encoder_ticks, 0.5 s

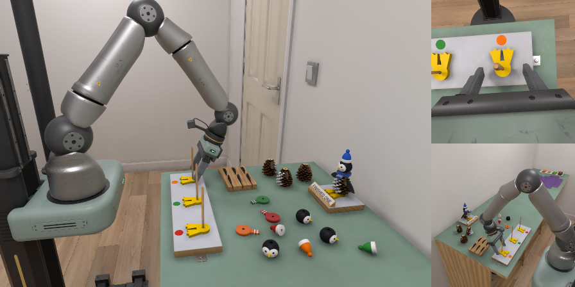R joints -26 33 -17 116 15 61 -2, 382 93 53, -47 -1 -88, -2 100 0, 72. Torso joints 481. Base. Camera 303 -783 485, 16 92 -35, 99 -17 0
1753,2422,1856,3366,2216,2747,2020,72,481,0,0,2048

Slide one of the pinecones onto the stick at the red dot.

1756,2525,1903,3083,2047,2890,1836,80,481,0,0,2048
